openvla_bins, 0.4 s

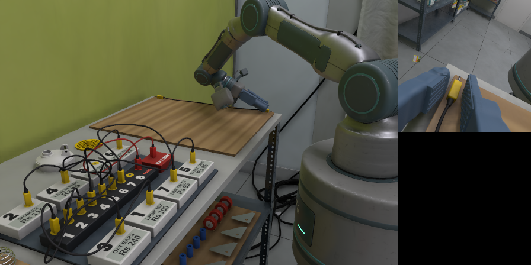R 237 -93 1329, 84 53 -12, -29 24 -93, 20. Base. Camera 1283, 0 -93 -36

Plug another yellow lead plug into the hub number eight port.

128 129 128 128 130 128 1 128 128 128
